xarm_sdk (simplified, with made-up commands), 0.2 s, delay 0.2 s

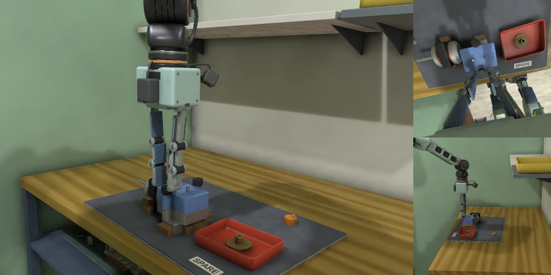R 464 163 104, 0 0 -100, 5 -100 0, 27. Base. Camera 95 -313 288, 68 71 -19, 72 -69 3
arm.set_servo_cartesian([463.6, 163.0, 104.3, 179.8, 0.0, 2.7])
arm.set_gripper_position(169)
base.move(0.0, 0.0, 0.0)

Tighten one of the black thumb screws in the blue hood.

arm.set_servo_cartesian([463.4, 163.2, 97.3, 179.8, 0.0, 2.6])
